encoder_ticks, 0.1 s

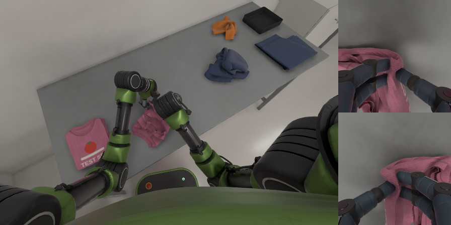R joints -32 -5 127 -34 -99 -125, 412 -76 80, 2 8 -100, -83 56 3, 0, tips 0 -7 141, 12 10 144, -12 10 144. L joints -21 10 109 26 -90 150, 494 7 80, -8 -2 -100, 51 -86 -3, 4, tips 0 9 141, 12 -12 144, -12 -12 145. Torso joints 587. Base. Camera 94 -11 772, 43 -8 -90, -18 -98 0
1683,1994,3496,1665,917,630,0,0,-7,141,12,10,144,-12,10,144,1811,2167,3293,2340,1026,3753,4,0,9,141,12,-12,144,-12,-12,145,587,0,0,2048

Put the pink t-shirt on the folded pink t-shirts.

1661,1998,3507,1635,902,628,0,0,10,132,12,-5,137,-12,-6,136,1819,2157,3322,2353,1027,3751,0,0,-9,132,12,4,137,-12,5,138,587,0,0,2048
